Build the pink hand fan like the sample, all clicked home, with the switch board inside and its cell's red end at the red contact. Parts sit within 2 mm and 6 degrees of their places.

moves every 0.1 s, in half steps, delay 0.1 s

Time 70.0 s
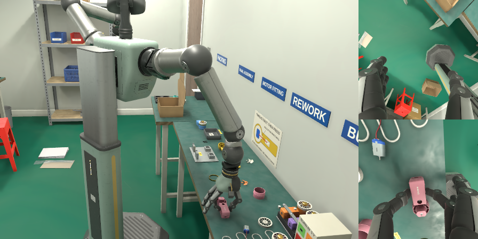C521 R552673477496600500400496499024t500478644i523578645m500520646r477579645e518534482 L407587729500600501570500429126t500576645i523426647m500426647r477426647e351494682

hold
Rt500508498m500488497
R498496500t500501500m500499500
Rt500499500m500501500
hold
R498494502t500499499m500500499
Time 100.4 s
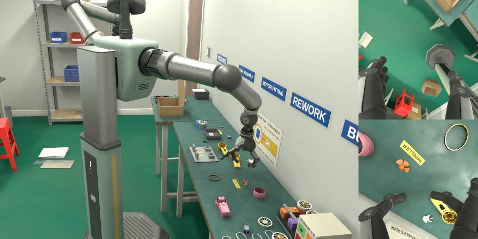C521 R586665550500600500421500561046t500468629i523602629m500531631r477603629e547552498 L407587729500600501570501429126t500576645i523426647m500426647r477426647e351494682

R550506600500530500500
R550508600500530498500e554540580
R543512587500526498500
R539512574500522498500
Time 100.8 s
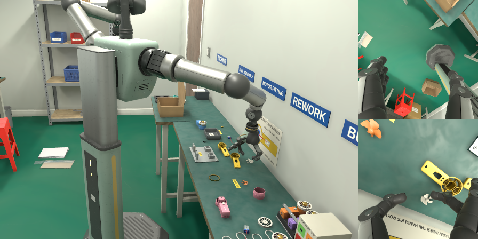C521 R597667572500600500437500577046t500468629i523603629m500531631r477602629e560562515 L407587729500600501570500429126t500576645i523426647m500426647r477426647e351494682

R525516551500516500500
R517514534500510500500
R507510515500506500500
R502506504
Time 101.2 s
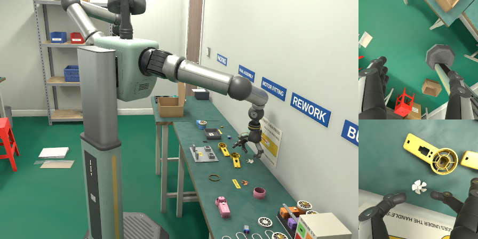C521 R602670583499600499445500584046t500468629i523603629m500531631r477602629e565567527 L407587729500600501570500429126t500576645i523426647m500426647r477426647e351494682

R500502500
hold
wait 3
R498500500
R498502500
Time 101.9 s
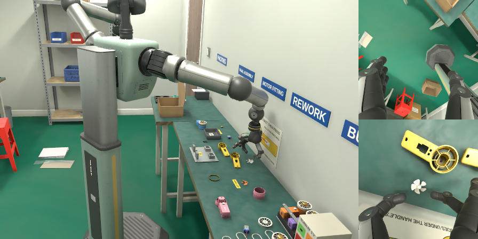C521 R603671583500600500446500584046t500468629i523603629m500531631r477602629e566568528 L407587729500600501570500429126t500576645i523426647m500426647r477426647e351494682

R498510502
R500518504
R500524502
R500528500500502498500
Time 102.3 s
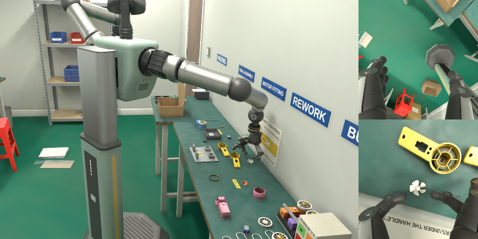C521 R603674584500600500446500584046t500468629i523603629m500531631r477602629e566569529 L407587729500600501570500429126t500576645i523426647m500426647r477426647e351494682

R498526500
R498520498
R498512498
R498506500
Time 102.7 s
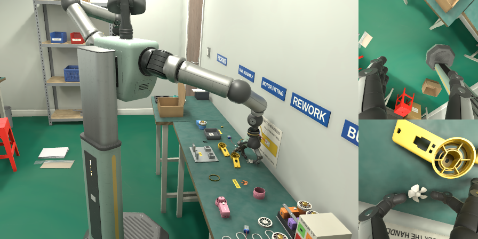C521 R603680584500600500447500585046t500468629i523603629m500531631r477602629e566572531 L407587729500600501570500429126t500576645i523426647m500426647r477426647e351494682

hold
hold
R498500498t500504500m500498500
R496500498t500507500m500495500
hold
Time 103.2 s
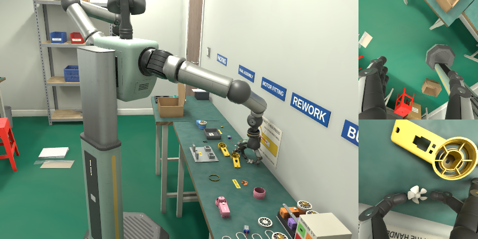C521 R602680584500600500447500585043t500469629i523603629m500530630r477602629e566572531 L407587729500600501570500429126t500576645i523426647m500426647r477426647e351494682

Rt500505500m500495500
Rt500503500m500495500
Rt500502500m500495500
Rt500502500m500495500
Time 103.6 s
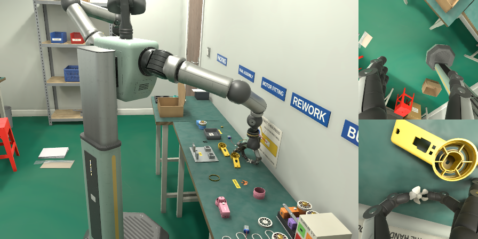C521 R602681584500600500447500585032t500475629i523603629m500524630r477602629e566572531 L407587729500600500570500429126t500576645i523426647m500426647r477426647e351494682

Rt500498500m500495500
Rt500500499i500499501m500498499
Rt500502498i500495505m500496498r500496503
Ri500494505r500493506
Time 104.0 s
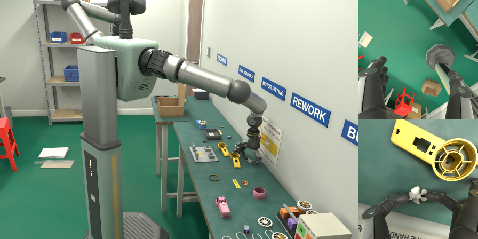C521 R602680584500600500447500585030t500474629i523602629m500521630r477602629e566572531 L407587729500600501570500429126t500576645i523426647m500426647r477426647e351494682

Rt500504499i500494505m500496499
Ri500494505r500494505
Ri500494505r500494505
R500500496i500494505m500495499r500493505
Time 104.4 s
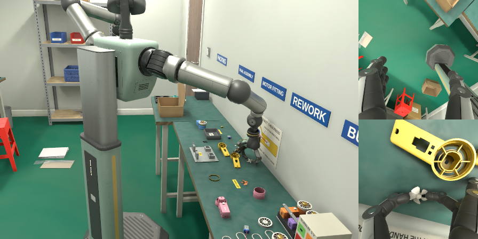C521 R602680584500600500447500585029t500475629i523599633m500521630r477599633e566572531 L407587729500600501570500429126t500576645i523426647m500426647r477426647e351494682

R500496496
R498486496t500504499i500493505m500495498r500494505
R498472496r500493505
R495452491500496500500r500494504
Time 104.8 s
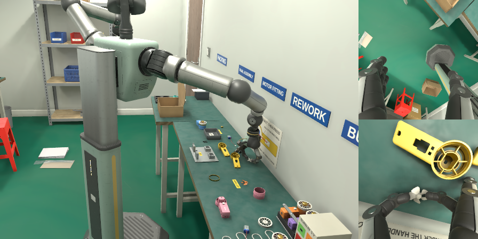C521 R602678584500600500447500585028t500475629i523593637m500521631r477593637e566571530 L407587729500600500570500429126t500576645i523426647m500426647r477426647e351494682

R486432480500492500500i500496502r500497502
R474422461500488500500i500495503r500497501
R464424440500482500500
R454434421498474500500i500495503r500497502
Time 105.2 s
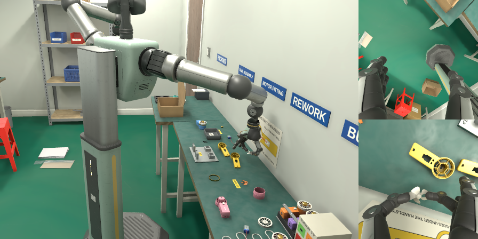C521 R599664577501600500440500580028t500475629i523588640m500521630r477587640e563565522 L407587729500600500570500429126t500576645i523426647m500426647r477426647e351494682

R449446414498470500500r500495503
R447458408500470500500
R446468404500468500500r500498501
R444476404498468500500
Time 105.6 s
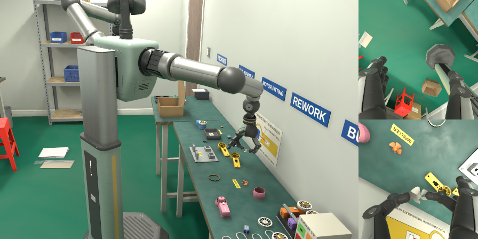C521 R588653558502600500424501565028t500475629i523584643m500521630r477583643e552554503 L407587729500600501570500429126t500576645i523426647m500426647r477426647e351494682

R442482401498468500500i500499500r500499500e419456431
R442488403500468500500
R442494401500468500500
R442500400500468500500
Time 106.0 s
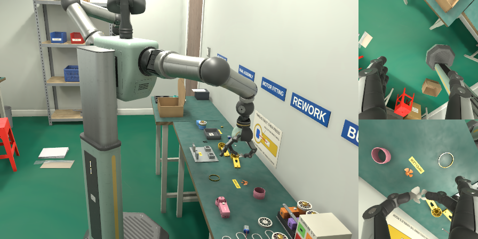C521 R576649536502600500410502544028t500475629i523583643m500521630r477582643e534544489 L407587729500600501570500429126t500576645i523426647m500426647r477426647e351493682

R442504401500466498500e413456467
R442510401500466498500e416462473
R444516402500466498500e425466482
R444526404500468498500e435472487
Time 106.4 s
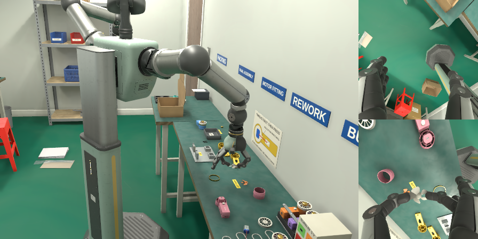C521 R564651515503600501402503520028t500475629i523583643m500521630r477582643e516535481 L407587729500600501570500429126t500576645i523426647m500426647r477426647e351494682

R447536408500470500500e451484491
R454544419500474500500e472494495
R464550438500478498500e490506497
R476548459498486498500e500516496
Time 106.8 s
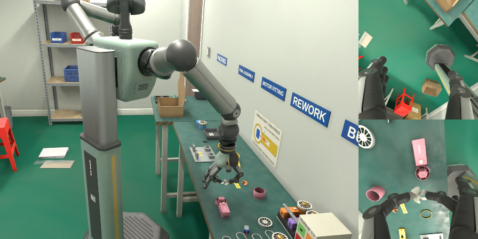C521 R554660496504600502400504499028t500475629i523583643m500521630r477582643e505531479 L407587729500600501570500429126t500576645i523426647m500426647r477426647e351494682

R486544478498492500500
R495530491
R500514498
R498504500500500500500
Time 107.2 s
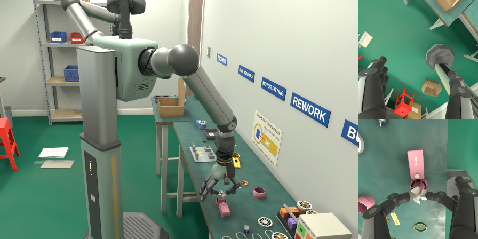C521 R552668491504600502400504494028t500475629i523583643m500521630r477582643e507534478 L407587729500600501570500429126t500576645i523426647m500426647r477426647e351494682

hold
hold
hold
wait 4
R500500500502500500500
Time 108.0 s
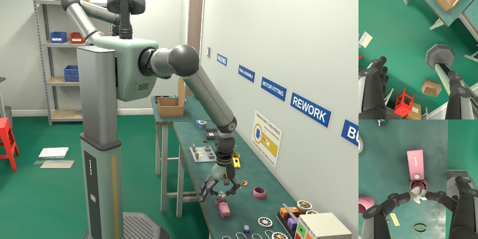C521 R551668491504600502400504494028t500475629i523583643m500521630r477582643e507534478 L407587729500600501570500429126t500576645i523426647m500426647r477426647e351494682

R500502500506500501500
R502506500510500499500
R502510500510498499500
R498512500506498501500
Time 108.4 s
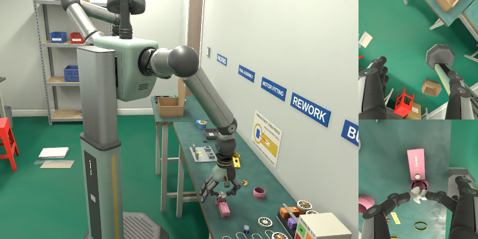C521 R552669492504600507400504494028t500475629i523583643m500521630r477582643e507535478 L407587729500600501570500429126t500576645i523426647m500426647r477426647e351494682

R498512500
R498508502
hold
R500504502
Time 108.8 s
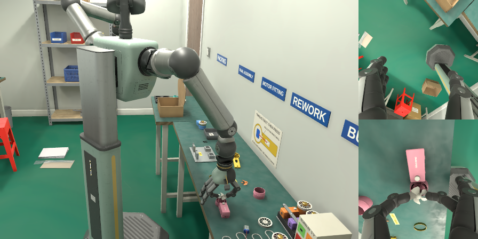C521 R552671491504600509400504493028t500475629i523583643m500521630r477582643e508536478 L407587729500600501570500429126t500576645i523426647m500426647r477426647e351493682

hold
hold
R500498500
R500494500
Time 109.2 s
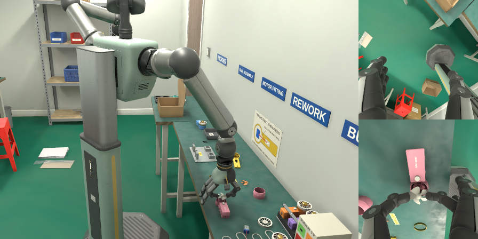C521 R552671492504600509400504493029t500475629i523583643m500521630r477582643e508536478 L407587729500600501570500429126t500576645i523426647m500426647r477426647e351494682

R500494502
R498498502t500503498m500496499r500501500
R498500502t500502499i500503499m500497500r500504498
R500502502i500505497r500505497
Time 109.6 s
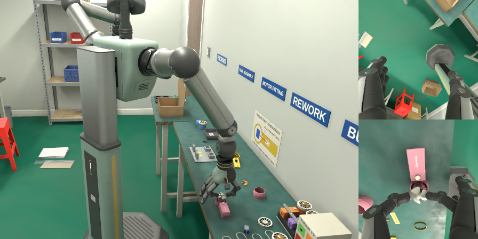C521 R552671492503600509400504493028t500475629i523583643m500522630r477583643e508536478 L407587729500600501570500429126t500576645i523426647m500426647r477426647e351494682

Ri500505497r500506497
R498500500i500504497m500497499r500505497
hold
R496502500
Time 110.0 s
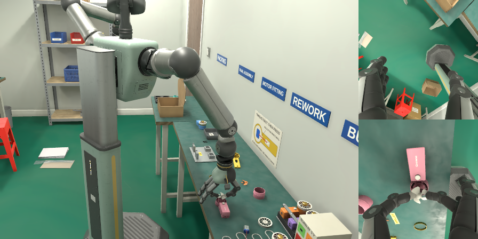C521 R552671492504600509400504493028t500475629i523588639m500522631r477589639e508536478 L407587729500600501570500429126t500576645i523426647m500426647r477426647e351494682

hold
R498502498
hold
R500502498m500496499
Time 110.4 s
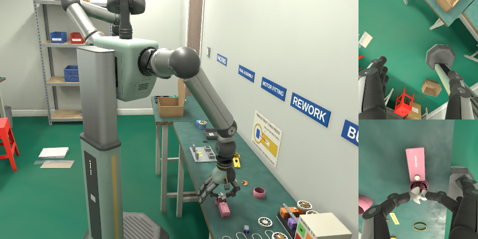C521 R552671492504600509400504493029t500475629i523589639m500521630r477590639e508536478 L407587729500600501570500429126t500576645i523426647m500426647r477426647e351494682

Rt500503499i500499501r500498501
R502502500i500497502m500495499r500497502
R500504500i500496503r500495503
Ri500495503
Rr500496502
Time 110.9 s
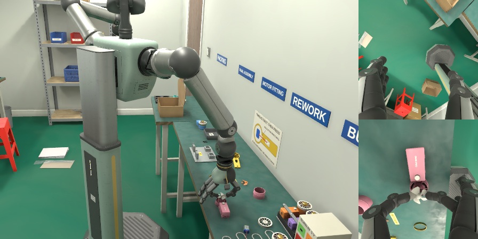C521 R552671492504600508400504493028t500475629i523586641m500521630r477586641e508536478 L407587729500600501570500429126t500576645i523426647m500426647r477426647e351494682

Ri500497502
hold
hold
R500498500
R500494500
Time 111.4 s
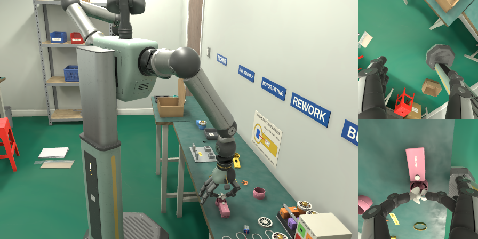C521 R552671492504600508400504493028t500475629i523583643m500521630r477583642e508536478 L407587729500600501570500429126t500576645i523426647m500426647r477426647e351494682

R500494498m500496499
R498498498i500502498m500498499r500502499e492504497
R498500500i500505497r500504498
R500502502i500506496r500505497
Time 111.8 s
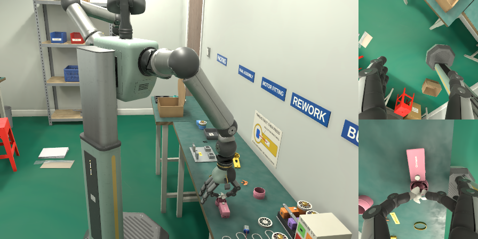C521 R552670492503600508400504493028t500475629i523583642m500521631r477584642e507536478 L407587729500600501570500429126t500576645i523426647m500426647r477426647e351494682

R498502502t500502499i500505497m500497499r500505497
hold
R498500500
R498500498
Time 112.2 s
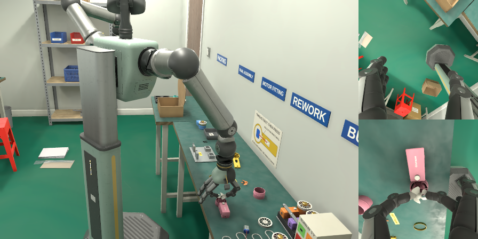C521 R552671492504600508400504493028t500475629i523589639m500521631r477589639e507537478 L407587729500600501570500429126t500576645i523426647m500426647r477426647e351494682

hold
R500500498i500502499r500501499
hold
R502500500
R502500502
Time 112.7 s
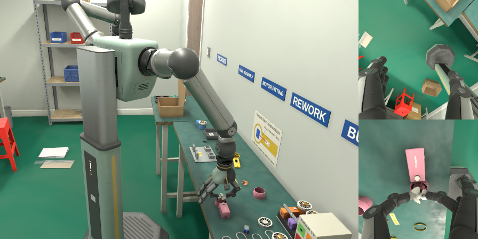C521 R552671491503600509400504493028t500475629i523591638m500521631r477590638e507537478 L407587729500600501570500429126t500576645i523426647m500426647r477426647e351494682

R500500502
R498502502
hold
R498500500
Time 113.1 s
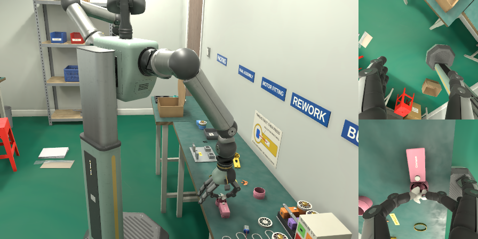C521 R552672492504600509400504493028t500475629i523591638m500521631r477590638e508537478 L407587729500600501570500429126t500576645i523426647m500426647r477426647e351494682

hold
hold
Rt500501499m500498499
R498498500t500501500m500499500
Rt500499500m500501500
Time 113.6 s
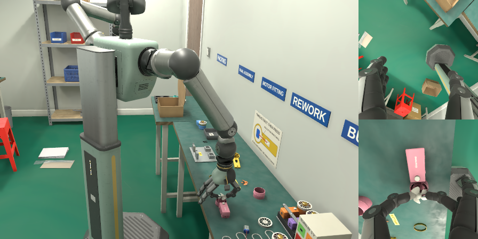C521 R552672492503600509400504493029t500475629i523591638m500521630r477590638e508537478 L407587729500600501570500429126t500576645i523426647m500426647r477426647e351494682

hold
R498494500t500498500m500502500
R500490500t500498500m500502500
R500482502496502502500t500495500i500501500m500506500r500501500
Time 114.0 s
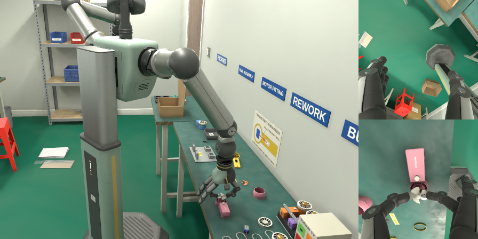C521 R552671492503600508400504493031t500474629i523591638m500523631r477590638e507537478 L407587729500600501570500429126t500576645i523426647m500426647r477426647e351494682

R498476502492502503500i500506496r500506496
R496478502489500505500t500497500i500508494r500508494
R496486502489500505500i500505496r500509494
Ri500504497r500507495
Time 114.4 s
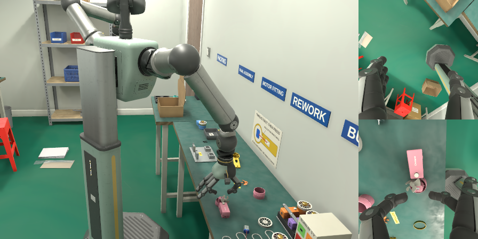C521 R551667492501600502400501494040t500470629i523597634m500528631r477596634e508534478 L407587729500600501570500429126t500576645i523426647m500426647r477426647e351494682

R500498500i500504496
R500500500498500500500
Ri500504496r500500499
Ri500502498
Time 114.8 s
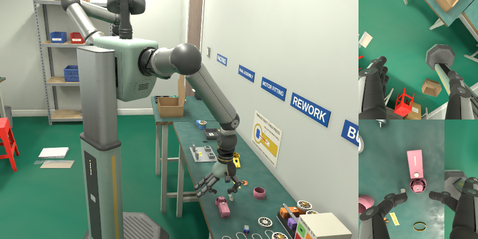C521 R551666492500600500400500494041t500470629i523598633m500528631r477602630e509533479 L407587729500600501570500429126t500576645i523426647m500426647r477426647e351494682

Rr500501499
Rr500502498
R498498500t500499500i500502498m500501500
R498496500t500498500m500503500r500504496
R498494500i500503497r500503497
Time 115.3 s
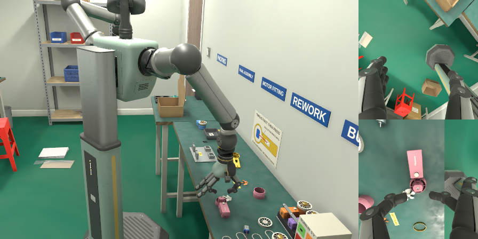C521 R551666492500600500400500494041t500470629i523596635m500528631r477599632e509533479 L407587729500600501570500429126t500576645i523426647m500426647r477426647e351494682

R502486504500502500500r500503498
R505480507500506500500i500505496
R512490515500514500500r500504497
R521506526502522500500
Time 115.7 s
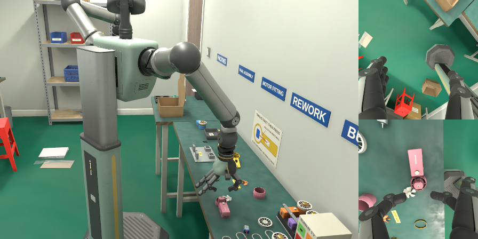C521 R552664493500600500400500496045t500468629i523595635m500531631r477600631e508532479 L407587729500600501570500429126t500576645i523426647m500426647r477426647e351494682

R527518533502526500500i500504496e526530501
R527524531500526500500i500504496e526532501
R520524522500520500500
R510522515500514500500i500503498
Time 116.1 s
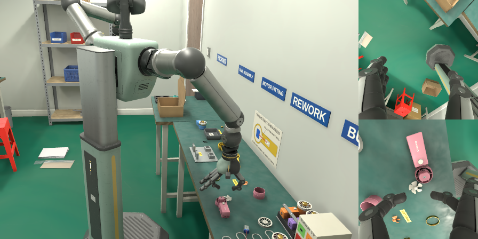C521 R557667499500600500401500514046t500468629i523599633m500531631r477601630e513537479 L407587729500600501570500429126t500576645i523426647m500426647r477426647e351494682

R505516509
R502508502i500504496
R498502500i500502498
R498500500
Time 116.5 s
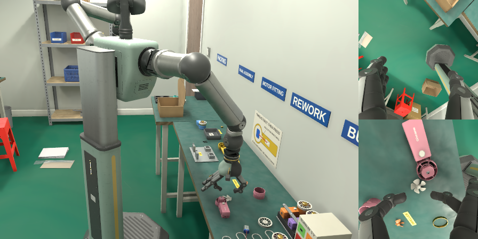C521 R559671501500600500402500520046t500468629i523601631m500531631r477601630e517540480 L407587729500600501570500429126t500576645i523426647m500426647r477426647e351494682

hold
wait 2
R498500500
R498504500500502500500
R498510500
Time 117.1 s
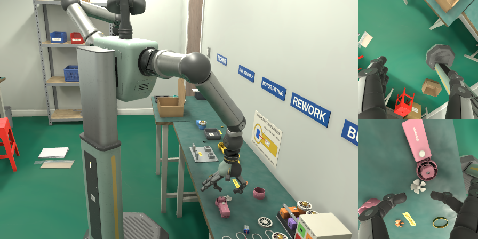C521 R559671501500600500402500520046t500468629i523602629m500531631r477601630e517540480 L407587729500600501570500429126t500576645i523426647m500426647r477426647e351494682

R498516502500502500500
R498524502500502500500
R500528500500502500500
R500526500
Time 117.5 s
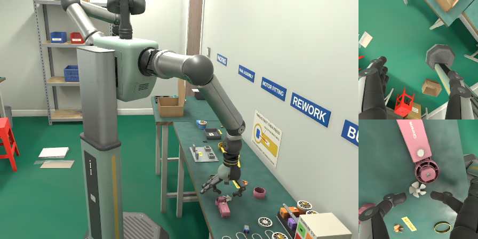C521 R559676501500600500402500522046t500468629i523602629m500531631r477601630e519542481 L407587729500600501570500429126t500576645i523426647m500426647r477426647e351494682

R498520502
R498514500
hold
R498500500
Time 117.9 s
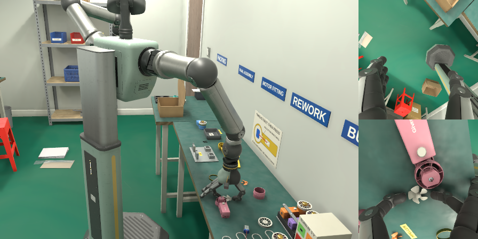C521 R559680501500600500403500522046t500468629i523602629m500531630r477601630e523544482 L407587729500600501570500429126t500576645i523426647m500426647r477426647e351494682

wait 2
Rt500505500m500497500
R498502500t500507500m500495500
hold
Rm500496501
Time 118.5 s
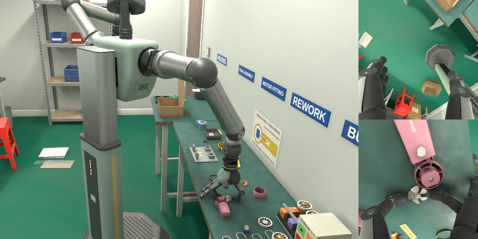C521 R559680501500600500403500522039t500472629i523602629m500528630r477601630e523544482 L407587729500600501570500429126t500576645i523426647m500426647r477426647e351494682

Rt500503500m500496501
Rm500496501
Rt500502500m500495500
Rt500503500m500501500
